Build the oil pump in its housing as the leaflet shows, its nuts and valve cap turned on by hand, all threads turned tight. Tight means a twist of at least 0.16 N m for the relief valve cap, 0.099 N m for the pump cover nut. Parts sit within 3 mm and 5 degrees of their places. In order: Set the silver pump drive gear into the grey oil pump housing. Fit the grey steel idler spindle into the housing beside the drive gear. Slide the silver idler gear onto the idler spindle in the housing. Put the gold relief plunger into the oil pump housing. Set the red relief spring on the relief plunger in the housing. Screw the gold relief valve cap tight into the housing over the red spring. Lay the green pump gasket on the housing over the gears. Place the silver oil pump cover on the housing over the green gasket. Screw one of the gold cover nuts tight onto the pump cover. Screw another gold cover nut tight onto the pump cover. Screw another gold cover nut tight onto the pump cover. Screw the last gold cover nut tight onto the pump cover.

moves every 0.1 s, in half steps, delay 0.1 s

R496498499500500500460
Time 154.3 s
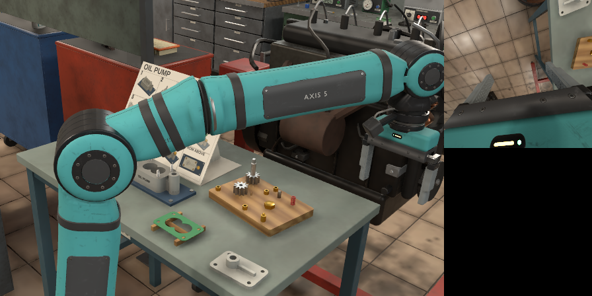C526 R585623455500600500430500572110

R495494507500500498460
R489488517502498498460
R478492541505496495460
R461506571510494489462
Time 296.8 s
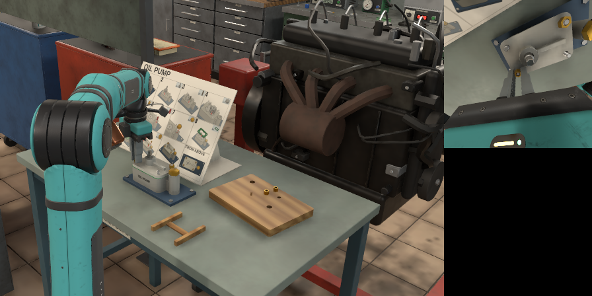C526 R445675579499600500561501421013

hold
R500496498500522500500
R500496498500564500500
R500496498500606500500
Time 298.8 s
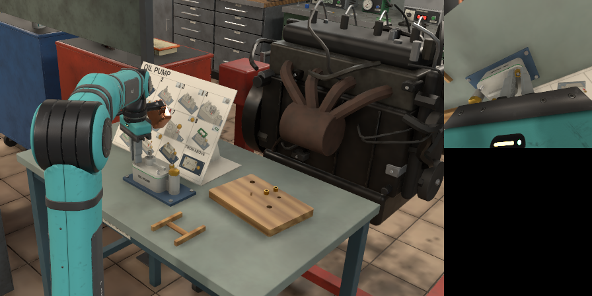C526 R445675579500600500452500588012

R500496498500640500500
R500496498500640500500
R500496498500642500500
R500496498500642500500
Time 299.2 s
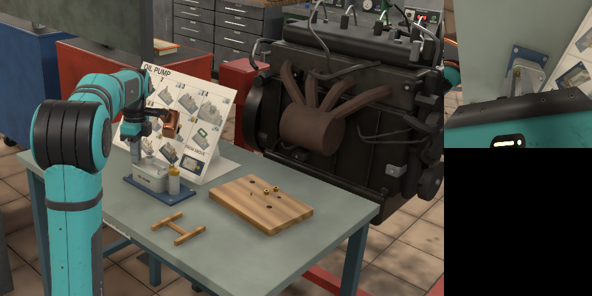C526 R445675579500600500532500595012

R500496498500642500500
R500496498500640500500
R500496498500626502500
R500496498500586502500
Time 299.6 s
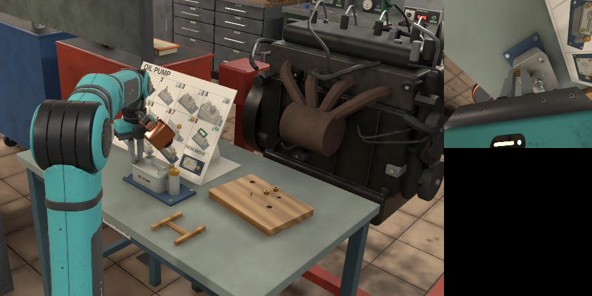C526 R445675579500600500592499540012

hold
hold
hold
R500496498500500500500
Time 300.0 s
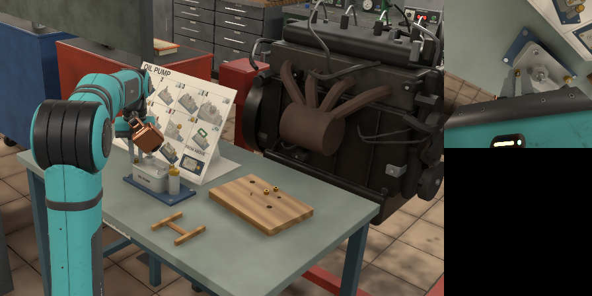C526 R445675579500600500599500513012

R500496498500500500510
R500496498500500500505
hold
hold
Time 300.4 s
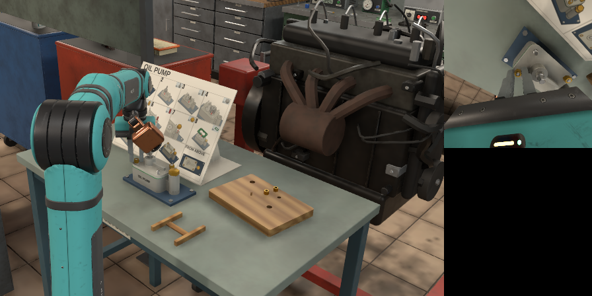C526 R445675580500600500599500513017

R501498496500498500500
R501498496500466500500
R501498496500422500500
R498498498500384500500
R498498498500366498500
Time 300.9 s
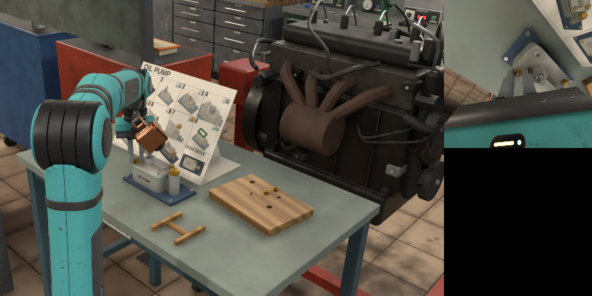C526 R445675579500600500596500530017

R498496498502360498500
R500496498502358498500
R501496496502358500500
R500498498500360500500
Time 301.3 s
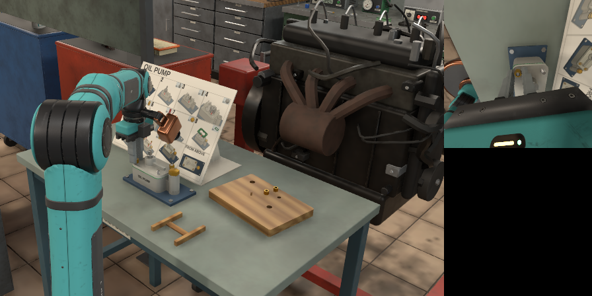C526 R445675579500600500545500589017

R500498498500360500500
R500498498500360500500
R501496496502360500500
R501496496502360500500
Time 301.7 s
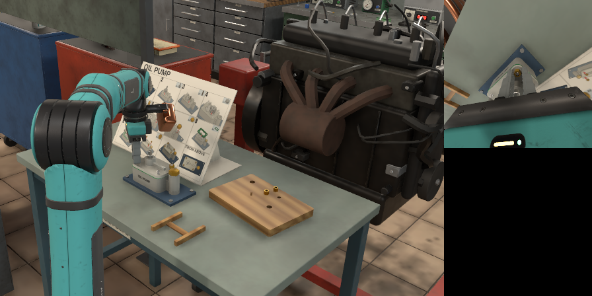C526 R445675580500600499464500593017

R501496496502360500500
R500498498502358500500
R500498498500358500500
R500498498500358500500
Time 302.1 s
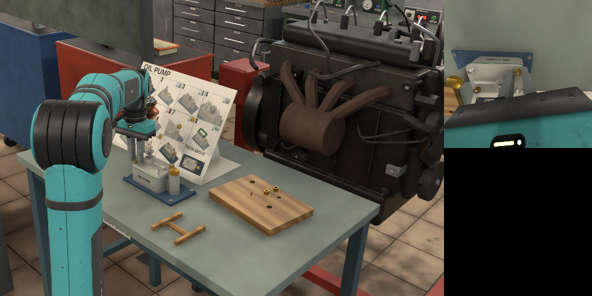C526 R445675579500600500407500537017

R500496498500360500500
R500496498500360500500
R500496498500360500500
R498498498500360500500
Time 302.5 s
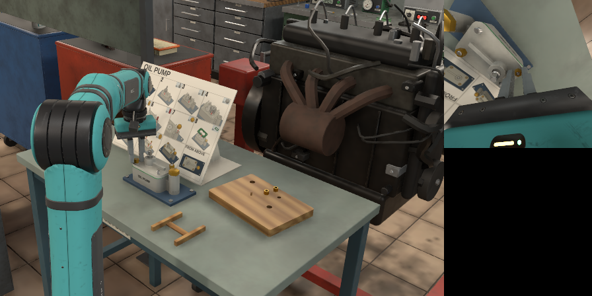C526 R445675580500600500410500456017

R498498498500360500500
R501498496500360500500
R501496496500360500500
R500496498500360500500
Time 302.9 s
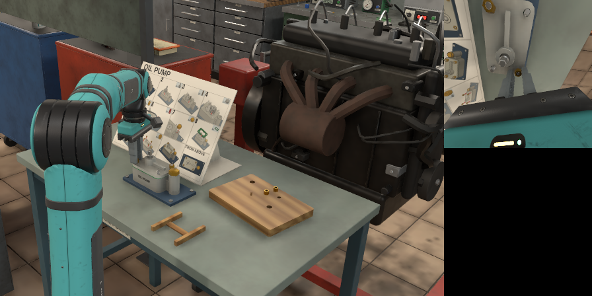C526 R445675580500600500472500404017

R500496498500358500500
R500498498500384500500
R500498498500428500500
R498498498500470500483
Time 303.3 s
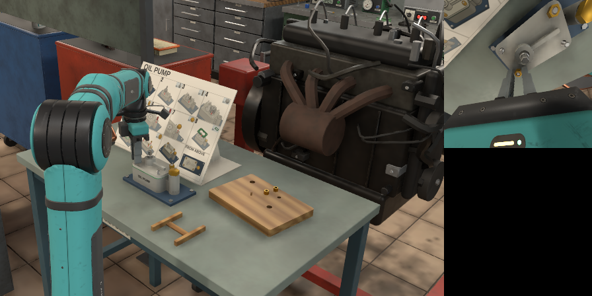C526 R445675579500600500550500413017

hold
hold
hold
R500496498500526500500
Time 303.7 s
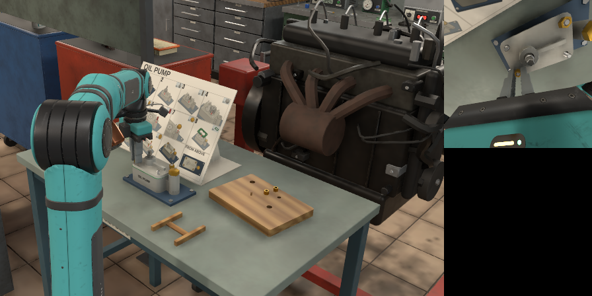C526 R445675579500600500561500421012

R500496498500570500500
R500496498500612500500
R498496498500632500500
R498496498500638500500
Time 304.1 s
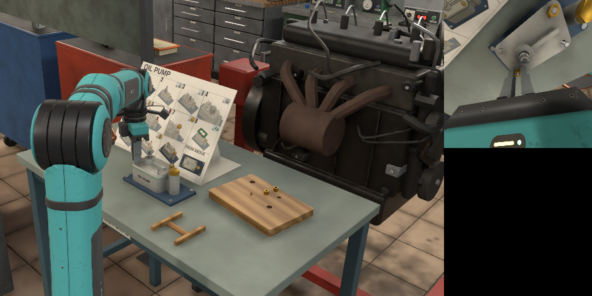C526 R445675579500600500533500406012

R498496498502640500500
R498498498502640500500
R498498498502640500500
R500498498502640500500
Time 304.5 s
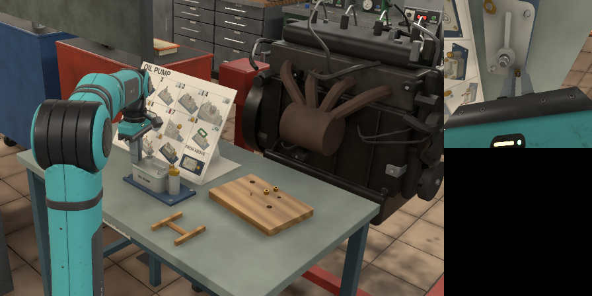C526 R445675579500600499454500411012

R500498498502642500500
R500498500502642500500
R500498500502640500500
R500498500502640500500
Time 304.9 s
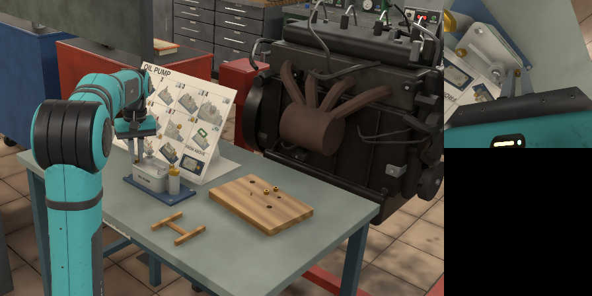C526 R445675579500600499403500475012

R500498500502640500500
R500496500502642500500
R500496500502640500500
R500496498500640498500
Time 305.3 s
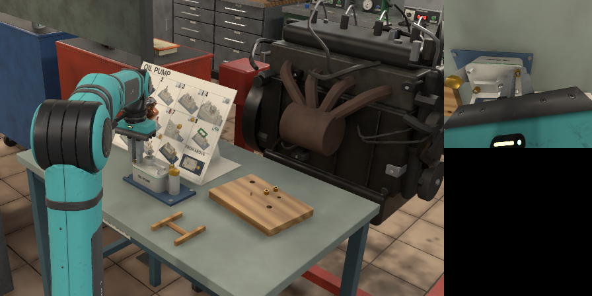C526 R445675579499600500416500554012

R500496498500640498500
R500496498500642500500
R500496498500642500500
R500496498500640500500
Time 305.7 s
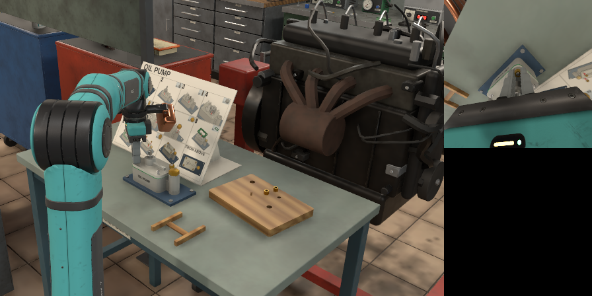C526 R445675579500600500483500599012

R500498498500640500500
R500498498500640500500
R500498498500640500500
R500498498500640500500
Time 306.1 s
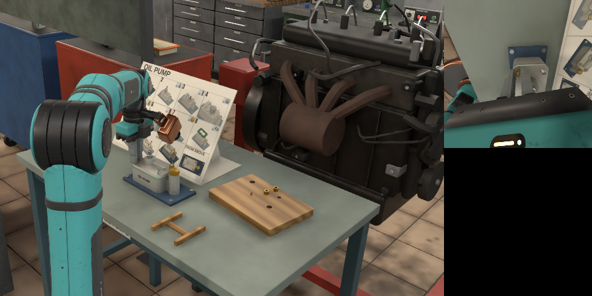C526 R445675579500600500562500579012

R500498498500624502500
R500496498500582502500
hold
hold
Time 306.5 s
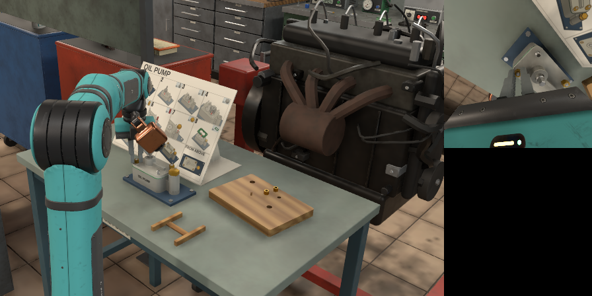C526 R445675579500600500598500518012

hold
R500496498500500500500
R500496498500500500510
R500496498500500500505
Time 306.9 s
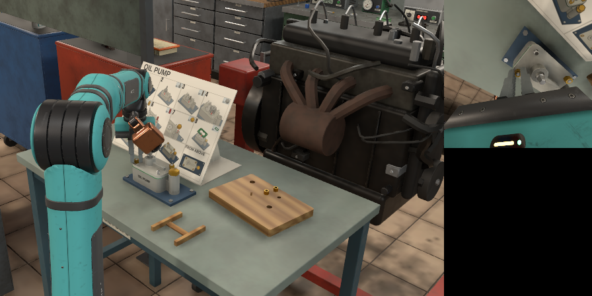C526 R445675579500600500599500514012

R501498496500498500500
R501498496500464500500
R501498496500422500500
R500496498500386500500
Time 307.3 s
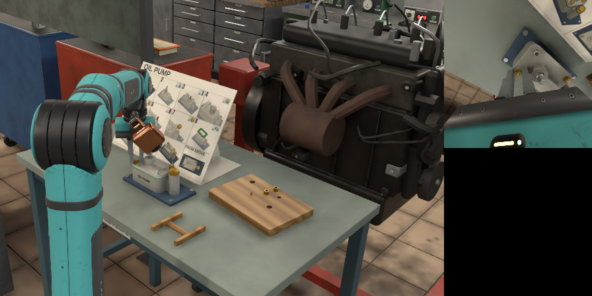C526 R445675579500600500598500518017

R498498498500372498500
R498498498502368498500
R498498498502368500500
R500496498502366500500
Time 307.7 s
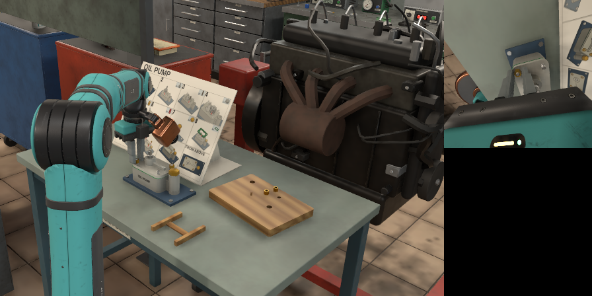C526 R445675579500600500564500577017

R500496498500366500500
R501498496500366498500
R501498496500368498500
R501498496502368500500
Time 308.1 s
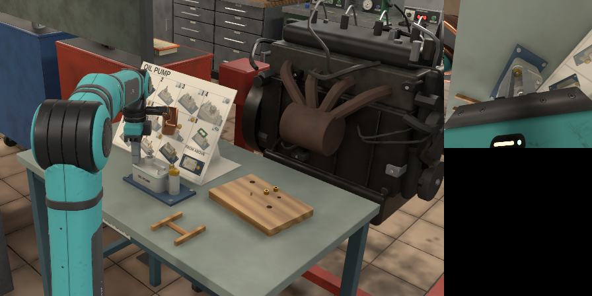C526 R445675580500600500490500600017

R500496498502368500500
R500496498502368500500
R500496498500368500500
R500496498500366500500
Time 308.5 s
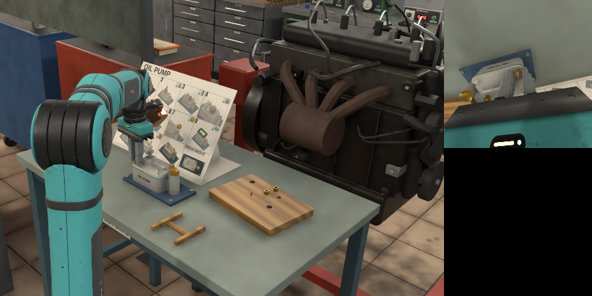C526 R445675579500600500423500564017

R500498498500370500500
R500498498500402500500
R501498496500446500483
hold
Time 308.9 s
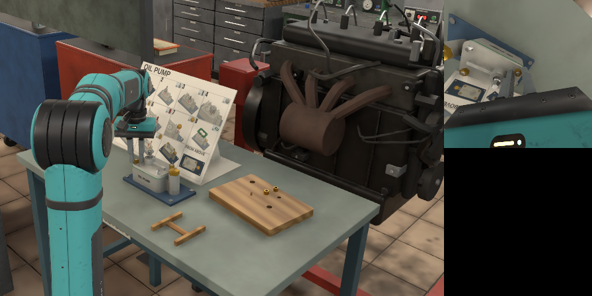C526 R445675580500600500400500495017

hold
hold
R501496496500504500500
R501496496500536500500
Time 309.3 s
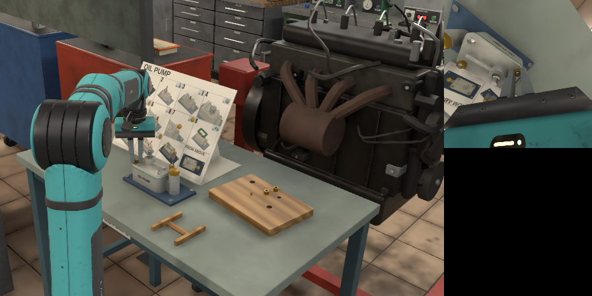C526 R445675580500600500401500486012

R501496496500580500500
R501496496500616500500
R501496496500632500500
R501498496500636500500
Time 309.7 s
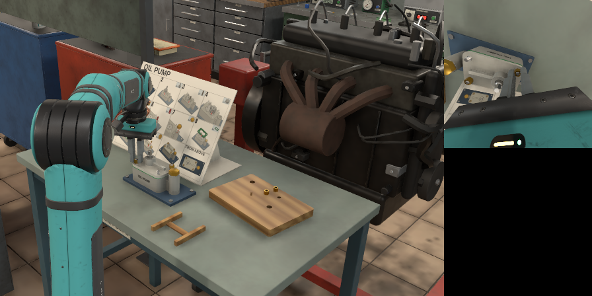C526 R445676580500600500405500531012

R500498498500638500500
R498498498500638500500
R498498498500636500500
R498498498500636500500
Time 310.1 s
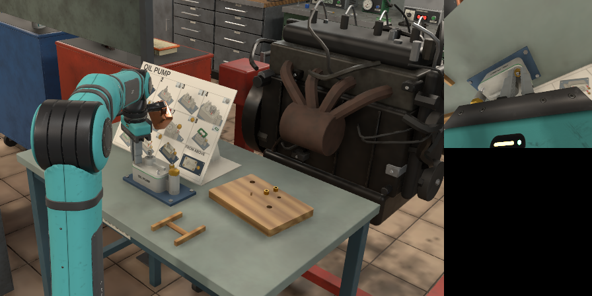C526 R445676579500600500457500590012

R498496498500636500500
R498496498500636500500
R498496498500634500500
R498496498500634500500
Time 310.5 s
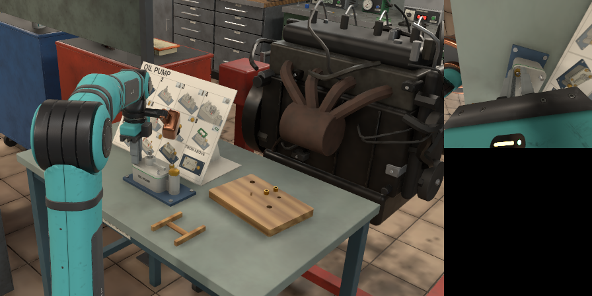C526 R445676579500600500535500594012

R498496498500636500500
R498496500500626502500
R500496500500588502500
hold
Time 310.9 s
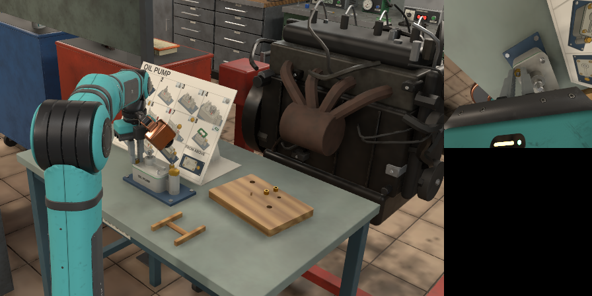C526 R445676579500600500590500544013

hold
hold
hold
R501498496500502500510
R501498496500502500504
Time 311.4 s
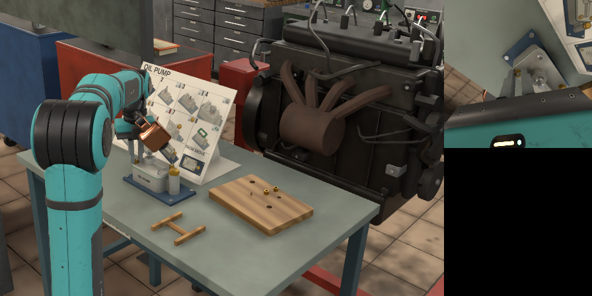C526 R445676580500600500594500533013

hold
hold
R498494498
R498482498
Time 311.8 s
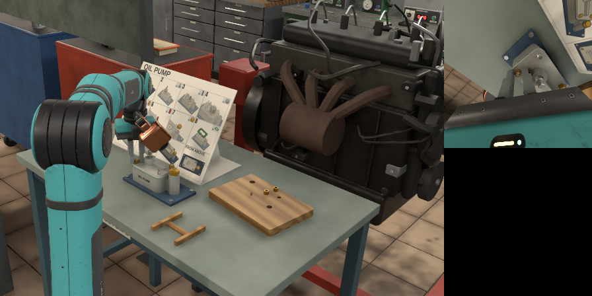C526 R445676579500600500595500532017

R500464498
R507436495502496500500
R521418493502486500500
R551418485502466500500
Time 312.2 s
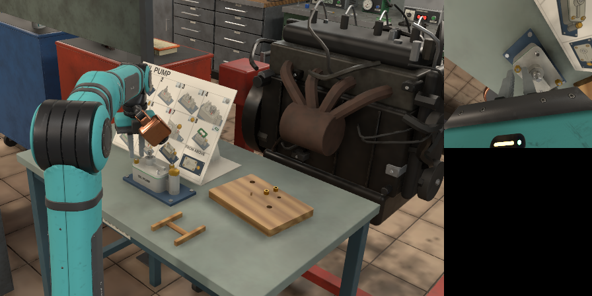C526 R445669579500600500594500533017

R584440478500446498512
R614470471500428498500
R632494468500416498500
R641512465500410498500
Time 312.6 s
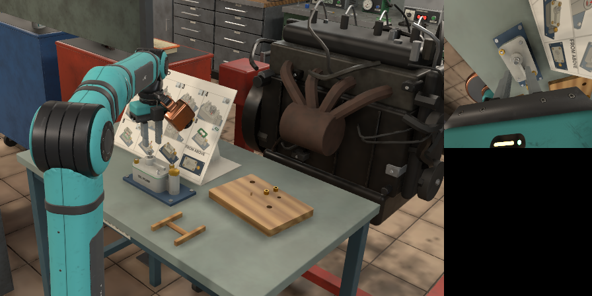C526 R459660576500600500579500562029

R643524463500408498500
R643532463500408498500
R643534463500408498500
R643534465500408498500
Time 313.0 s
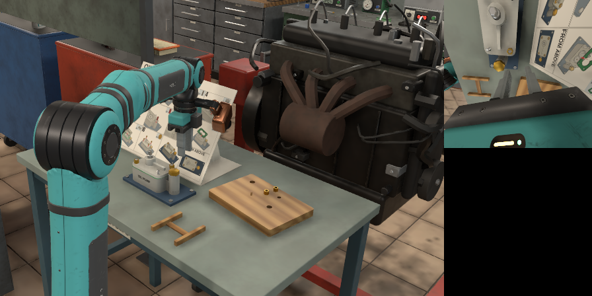C526 R483664571499600500536500593029

R643534465500408498500
R643534465500408498500
R643536463500408498500
R643534463500408498500
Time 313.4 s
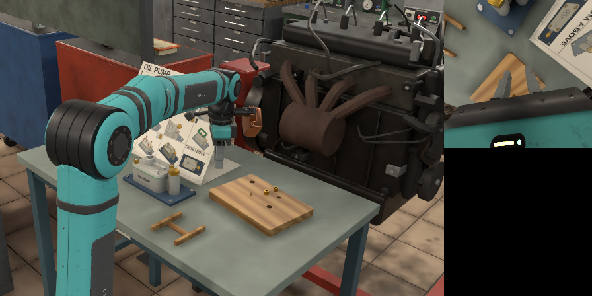C526 R507670565499600500482500598029

R641536465500410498500
R630538467500418498500
R611538472500430498500
R578534480500450498500
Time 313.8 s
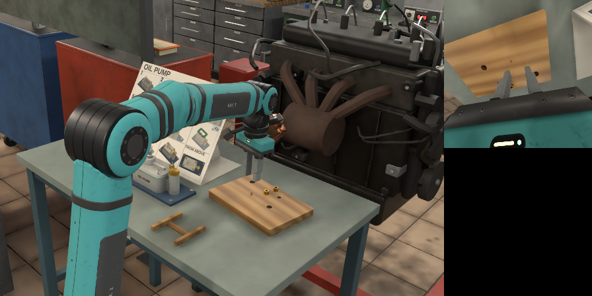C526 R531677560499600500436500577029

R547530487502468498500
R521518493
hold
hold
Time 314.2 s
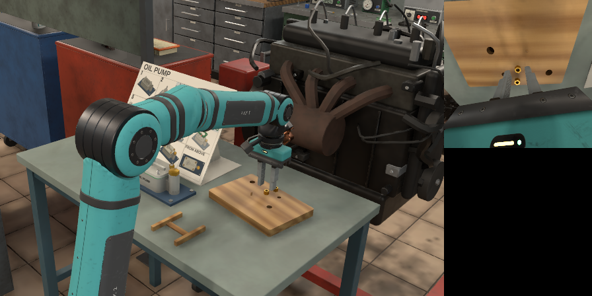C526 R539681558499600500423499564029

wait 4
R498498500
hold
hold
hold
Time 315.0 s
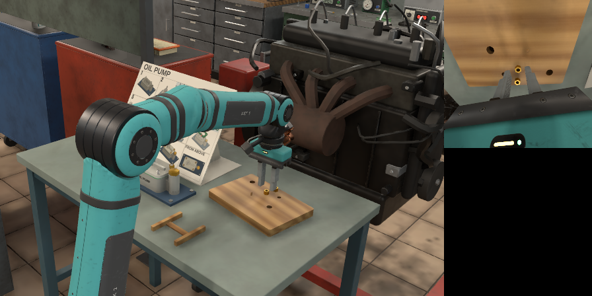C526 R539682558500600500423500564029

hold
R498506498
R498514498
R498522498
R498522498
R498516498
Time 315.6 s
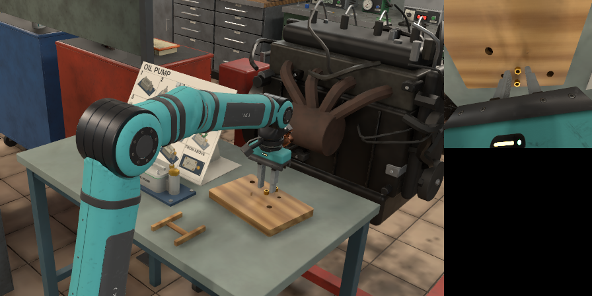C526 R539684558500600500423500564029

hold
hold
R500498498500500500471
hold
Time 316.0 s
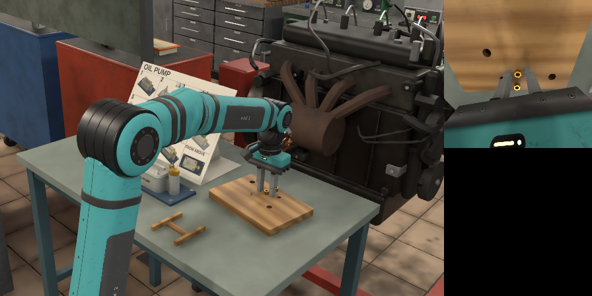C526 R539686558500600500423500564029

hold
hold
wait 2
R500482500
R498466500
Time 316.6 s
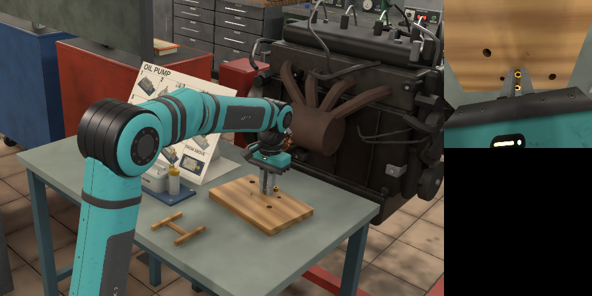C526 R539686558500600500423500564012

R494440499500492500500
R484424498500480500500
R460424500500448500500
R433438502500416500500
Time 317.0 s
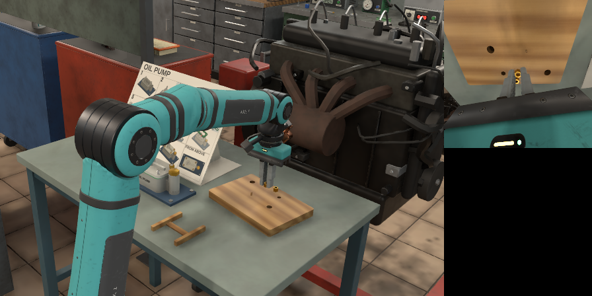C526 R538679558500600500420500561012

R412458505500390500500
R404474506500378500500
R402486507500374500500
R400492505500372500500
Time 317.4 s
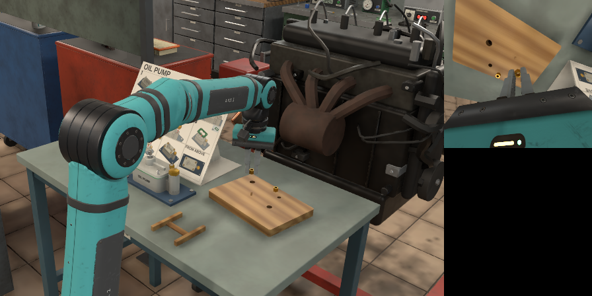C526 R526670559500600500400500509012

R400494505500372500500
R400494505500372502500
R402494505500372502500
R402496505498372502500
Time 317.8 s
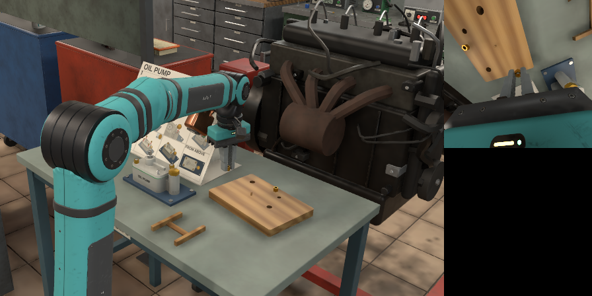C526 R509669560501600500421501438012

R400496505498372500500
R400494505500372500500
R400494505500372502500
R402494503500372502500
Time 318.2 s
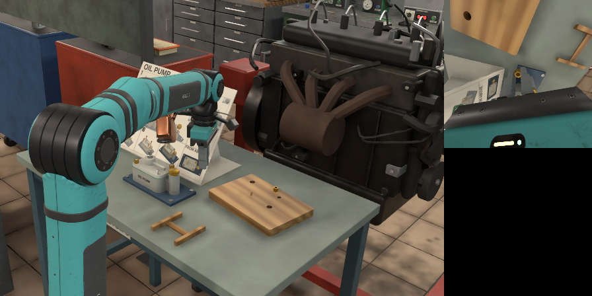C526 R492669562501600500486500401012

R402494505500372502500
R402496505500372500500
R406500506500378500500
R413504503500386500500
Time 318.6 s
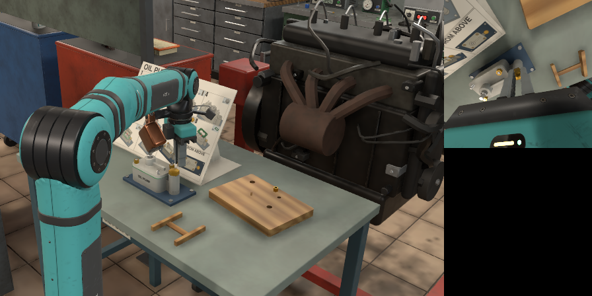C526 R476668563500600500558500418012

R433512502500414500500
R456516499500442500500
R478512499500472500500
hold
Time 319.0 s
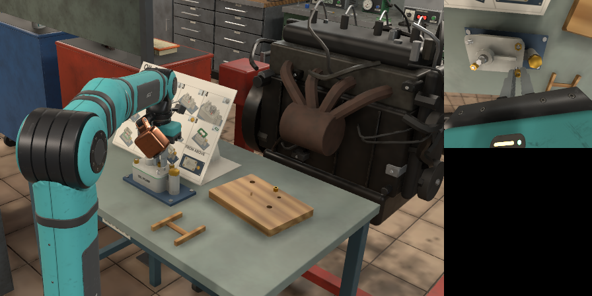C526 R463670564500600500592500461012

hold
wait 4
R503498496
hold
hold
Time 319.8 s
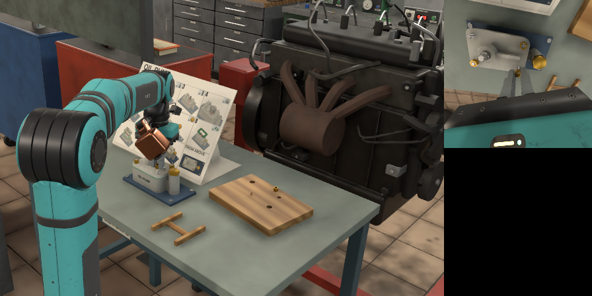C526 R462671564500600500594500466012

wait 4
R499500496500496500500
R501506496500494502500
R501510496500494502500
R501514496
